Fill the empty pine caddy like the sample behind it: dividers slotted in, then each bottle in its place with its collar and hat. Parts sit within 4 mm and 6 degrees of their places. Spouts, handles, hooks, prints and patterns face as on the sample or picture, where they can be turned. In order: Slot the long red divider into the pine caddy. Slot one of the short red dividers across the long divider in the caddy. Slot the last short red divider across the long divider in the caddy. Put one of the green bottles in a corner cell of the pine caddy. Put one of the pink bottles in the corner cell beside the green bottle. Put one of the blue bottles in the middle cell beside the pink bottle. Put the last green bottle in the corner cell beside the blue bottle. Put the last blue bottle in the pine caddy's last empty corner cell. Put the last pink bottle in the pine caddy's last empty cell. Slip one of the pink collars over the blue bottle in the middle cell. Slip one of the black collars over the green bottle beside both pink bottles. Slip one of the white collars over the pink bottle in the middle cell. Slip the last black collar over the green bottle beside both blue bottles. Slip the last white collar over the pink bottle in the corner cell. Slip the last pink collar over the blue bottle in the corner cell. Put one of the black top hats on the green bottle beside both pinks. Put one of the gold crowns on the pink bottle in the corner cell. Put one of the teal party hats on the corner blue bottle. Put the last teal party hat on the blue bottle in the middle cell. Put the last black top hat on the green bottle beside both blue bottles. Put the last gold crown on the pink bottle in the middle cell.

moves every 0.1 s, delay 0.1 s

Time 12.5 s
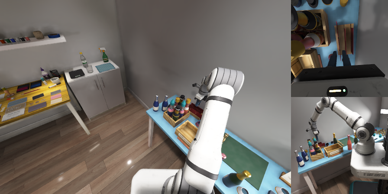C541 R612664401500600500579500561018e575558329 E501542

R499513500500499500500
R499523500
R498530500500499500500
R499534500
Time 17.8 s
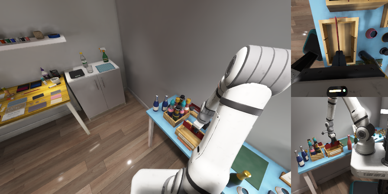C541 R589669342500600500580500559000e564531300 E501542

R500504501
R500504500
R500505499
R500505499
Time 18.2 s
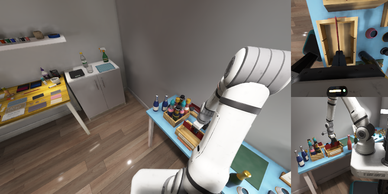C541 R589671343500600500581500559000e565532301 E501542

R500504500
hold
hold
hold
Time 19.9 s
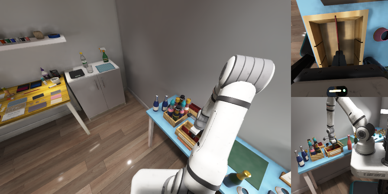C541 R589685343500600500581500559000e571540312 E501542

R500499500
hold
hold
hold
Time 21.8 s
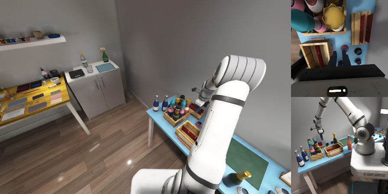C541 R604657385500600499580500560018e570546320 E501542

R521517559501498500500
R517530549
R513537537
R508534522
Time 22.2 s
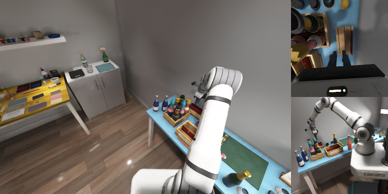C541 R611665407500600499578501562018e576565334 E501542

R504525511
R502512503
R500505500
hold
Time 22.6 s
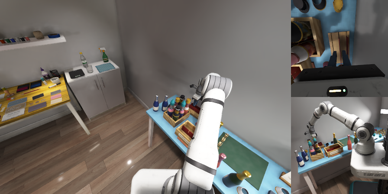C541 R613674411500600500578500562018e577571337 E501542

hold
hold
R501506500
R501513500
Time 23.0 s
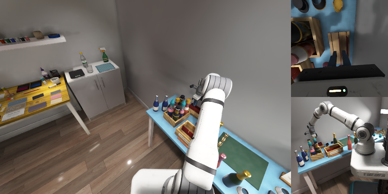C541 R613675411500600500578500562018e577571338 E501542

R501521500
R501524500
R500522499
R500516500
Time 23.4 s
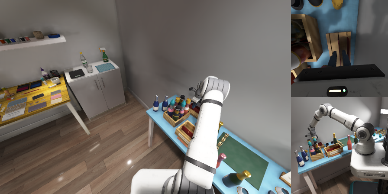C541 R613684411500600500578500562018e578576340 E501542

R500508500
R500502500
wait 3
R500500500500500500483
hold
hold
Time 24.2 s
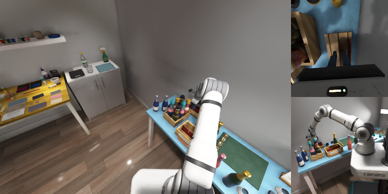C541 R613686411500600500578500562018e579577340 E501542

hold
hold
hold
hold
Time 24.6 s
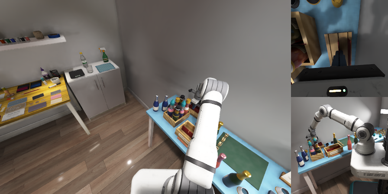C541 R613686411500600500579500562000e579577340 E501542

hold
R500491499
R500481498
R498467493500503499500
R496460485500508500500
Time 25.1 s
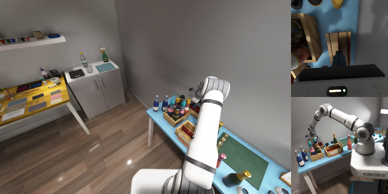C541 R613679410500600500579500561000e578572338 E501542

R493454475500517500500
R492455465500525500500
R490463459500531500500
R489473457500532500500
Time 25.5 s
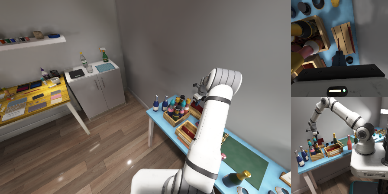C541 R610662398501600500594499534000e574554327 E501542

R489485456500533501500
R489493456500532501500
R489500454500533501500
R488503454500532500500
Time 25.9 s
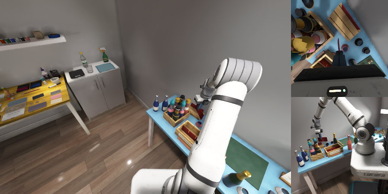C541 R605658380500600501599500489000e570542315 E501542

R488504454500532500500
R488505454500532500500
R488507452500533501500
R488509450500532501500
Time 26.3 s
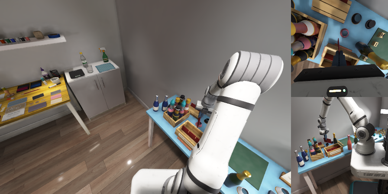C541 R600660361501600501585500447000e567535305 E501542

R488511451499529501500
R489512455499524500500
R491511466500517500500
R494509478500510500500
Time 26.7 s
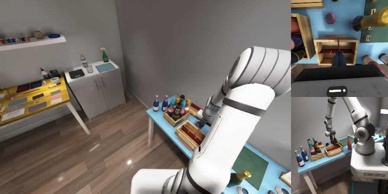C541 R596665344501600500562500421000e565531298 E501542

R498508489
R499507496
R500505500
hold
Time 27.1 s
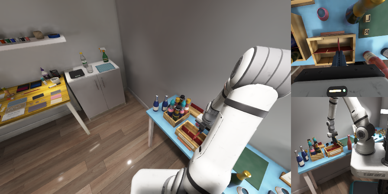C541 R595668341501600500559500419000e566531298 E501542

R500501500
hold
R500500500
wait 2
R500501500
R500502500
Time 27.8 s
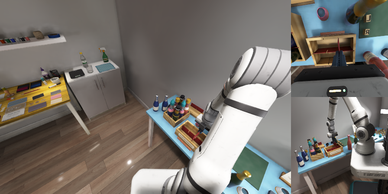C541 R595668341501600500559500419000e566531299 E501542

R500504501
R500504500
R500505500
R500505500
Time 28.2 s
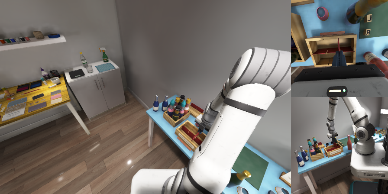C541 R595670341501600500559500419000e567532300 E501542

R500505500
R500504500
R500503500
R500502500
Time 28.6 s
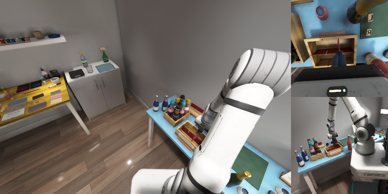C541 R595672341501600500559500419000e568533301 E501542

hold
hold
hold
R500506500
R500512500
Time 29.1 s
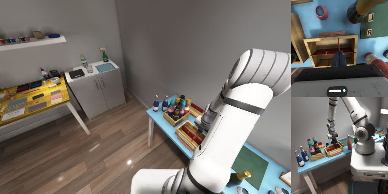C541 R595672341501600500559500419000e568533302 E501542

R500519500
R500522500
R500523500
R500523500
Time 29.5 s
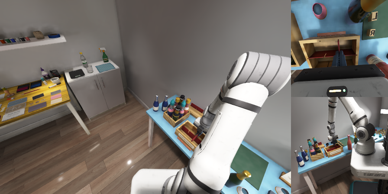C541 R595679341500600500559500419000e572537306 E501542

R500520500
R500516500
R500512500
R501510500
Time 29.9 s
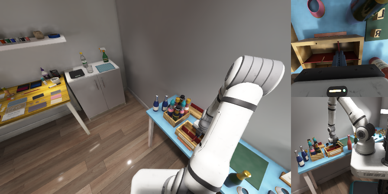C541 R595684341500600500559500419000e574540310 E501542

R501508500
R500506500
hold
hold
R500503500500500499517
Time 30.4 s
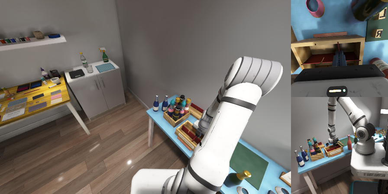C541 R595685341500600500559500419000e575541311 E501542

R500500500
hold
R500498500
hold
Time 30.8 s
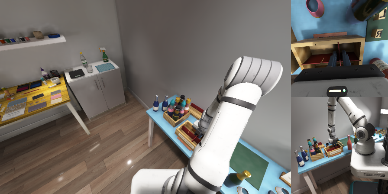C541 R595685341501600499559499419018e574541311 E501542

hold
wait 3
R500491500500500501500
R500481501
R502469504500499501500
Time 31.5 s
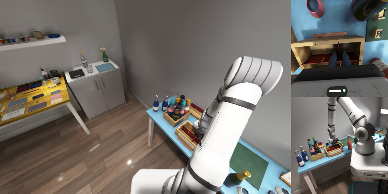C541 R595683341500600499559500419018e573539308 E501542

R504464509500497500540
R511468522500489500500
R517477534500481500500
R522486546500473500500
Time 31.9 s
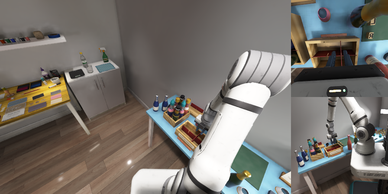C541 R598670347500600500567500425034e570535304 E501542

R524490551500468500500
R523492551500466500500
R521494549500466500500
R518497548500466500500
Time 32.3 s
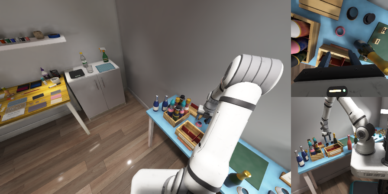C541 R607666367499600499592500461058e573542313 E501542

R515498548500466500500
R513500549501466500500
R511501550501466499500
R508503552501466499500
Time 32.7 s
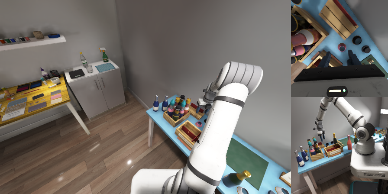C541 R613666386499600499600501507058e577552323 E501542

R505505554500466500500
R502510550500469500500
R500515544501474500500
R499517529501482500500
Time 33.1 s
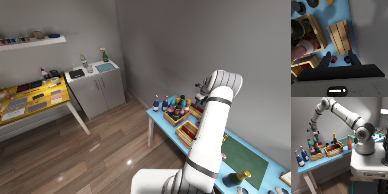C541 R615669407499600499587501550058e578568335 E501542

R499517515501489500500
R500511505
hold
R500500500500500500500
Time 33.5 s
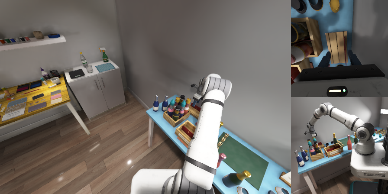C541 R615674413499600500579501562058e579573338 E501542

hold
hold
R500506500
R501513499500499500500
R500521499
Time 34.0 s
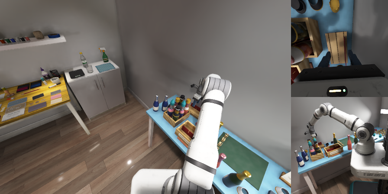C541 R615676413499600499579501562058e579575339 E501542

R500524499
R500522500
R500516500
R500508500
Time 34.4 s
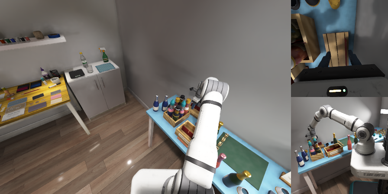C541 R615684413499600499578501562058e580579341 E501542

R500502500
hold
R500500500500500499492
hold
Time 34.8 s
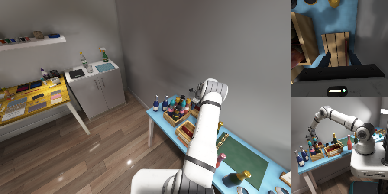C541 R615686413500600499578501562058e580580341 E501542

R500499500500500500500
hold
R500500499500500500489
hold
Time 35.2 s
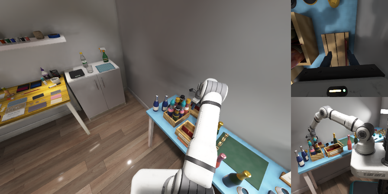C541 R615686413500600499578501562041e580579341 E501542

hold
R500499500
R500499500500500500487
hold
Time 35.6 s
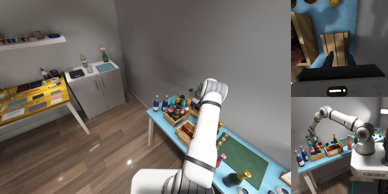C541 R615686413500600499578500562030e580579341 E501542

hold
hold
R501500500500500500489
hold
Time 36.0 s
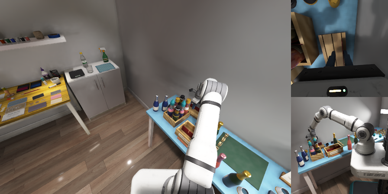C541 R615686413500600499578500562017e580579341 E501542

hold
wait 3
R499500500500499500486
R499500500500497500500
hold
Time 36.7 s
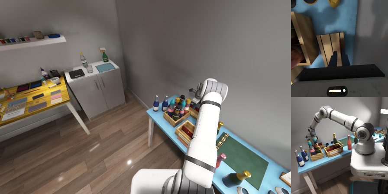C541 R615686413500600499577500564010e580579341 E501542

hold
hold
hold
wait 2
R500491499
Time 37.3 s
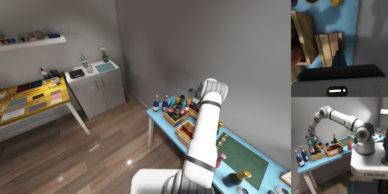C541 R615686413500600499577501564000e580579341 E501542

R500481497
R499469491501503500500
R496463483500508500500
R493459470500517500500
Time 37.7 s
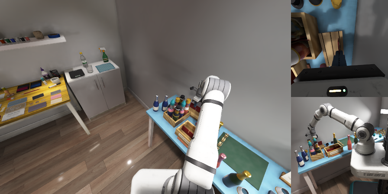C541 R614675409500600500579500561000e578570337 E501542

R490461459500525500500
R488468455500530501500
R488476457500532501500
R488486460499533501500
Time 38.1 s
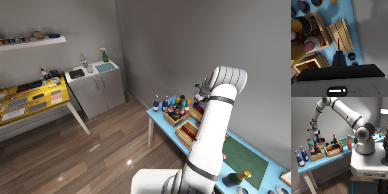C541 R610662393500600500596500527000e574552324 E501542

R488493461499533500500
R486498463500532500500
R485501464500532500500
R484502465500533500500
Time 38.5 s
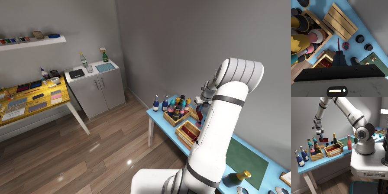C541 R605661378500600500598500482000e570542315 E501542

R482503465499533501500
R479504464499532501500
R476505464500532500500
R473507465500530500500
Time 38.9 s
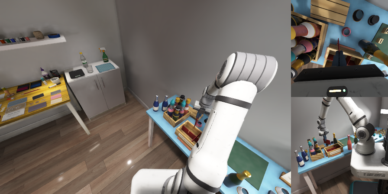C541 R596662364500600500580500440000e566536307 E501542

R472509468500527500500
R477510475499519501500
R484508484500512500500
R492507492500505500500
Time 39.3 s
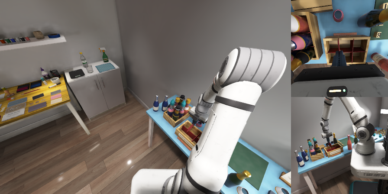C541 R587666353500600500560500420000e562532304 E501542

R497506498
R500505500
R501503501
hold
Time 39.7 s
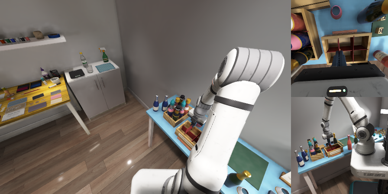C541 R587668353500600500559500419000e562533304 E501542

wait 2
R500501500
R500502500
R500504500
R500505500
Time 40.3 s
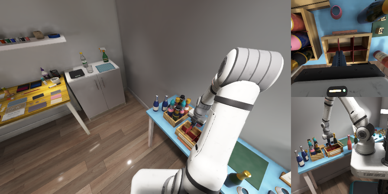C541 R587669353500600500559500419000e563534305 E501542

R500505500
R500504500
R500504500
R500505500
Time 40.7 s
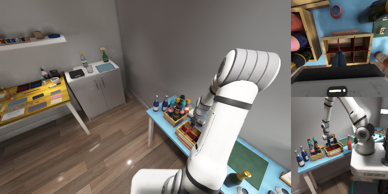C541 R587671353500600500559500419000e563535307 E501542

R500504500
hold
hold
hold
R500506500
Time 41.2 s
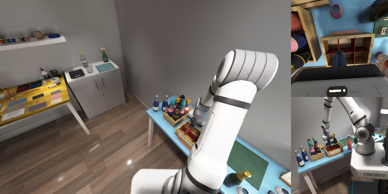C541 R587672353500600500559500419000e564535307 E501542

R500513500
R500519500
R500523500
R500524500
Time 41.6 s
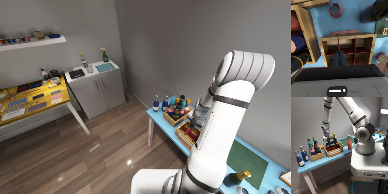C541 R587676353500600500559500419000e566538311 E501542

R500523500
R500521500
R500517500
R500514500
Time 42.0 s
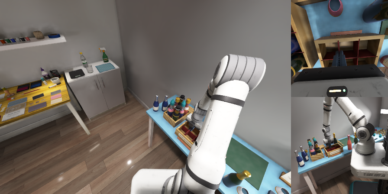C541 R587683353500600499559500419000e568542316 E501542

R500512500
hold
hold
R500503500500500500517
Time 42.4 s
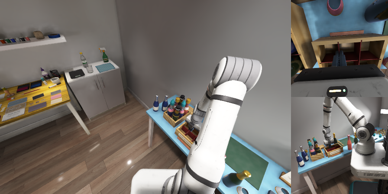C541 R587685353499600499559500419000e569543317 E501542

R500500500
hold
hold
hold
